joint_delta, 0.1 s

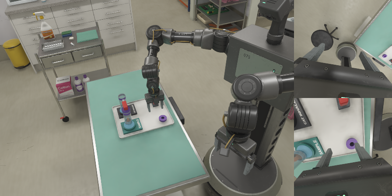R joints 93 60 -118 109 -65 -7 68, 433 -427 100, 0 0 -100, -93 36 0, 72. L joints 132 15 -130 77 -74 45 144, 590 227 437, 0 0 -100, 0 -100 0, 110. Torso joints 704. Base. Camera 1049 476 1154, -40 -64 -66, -80 59 -9

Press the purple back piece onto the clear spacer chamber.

R458474479523546454540500 L499501501502501498502500 T502 B500500500
